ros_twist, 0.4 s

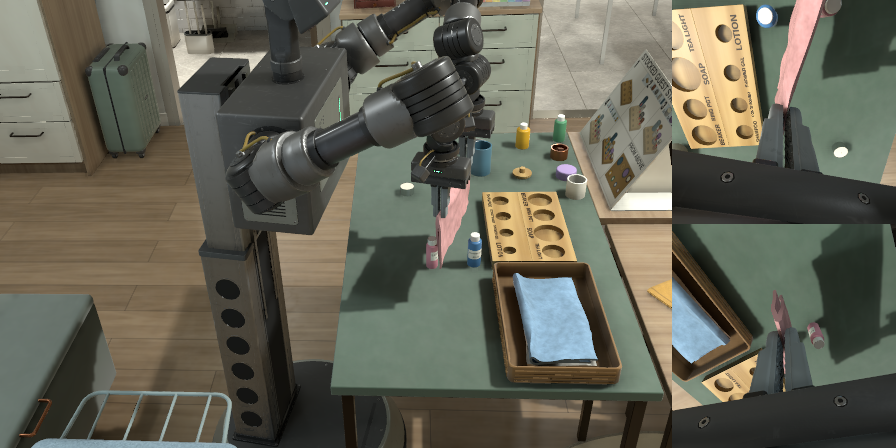R 378 -74 232, 1 0 -100, -99 13 -1, 5. L 408 141 233, 0 0 -100, -99 13 0, 4. Base. Camera 535 -1358 1081, -24 79 -56, 97 25 -6

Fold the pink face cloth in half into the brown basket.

right_twist: {linear: {x: 0.000, y: 0.002, z: 0.001}, angular: {x: 0.00, y: 0.00, z: 0.00}}
right_gripper: {position: 0.004}
left_twist: {linear: {x: 0.000, y: 0.000, z: 0.000}, angular: {x: 0.00, y: 0.00, z: 0.00}}
left_gripper: {position: 0.001}
cmd_vel: {linear: {x: 0.000, y: 0.000}, angular: {z: -0.306}}
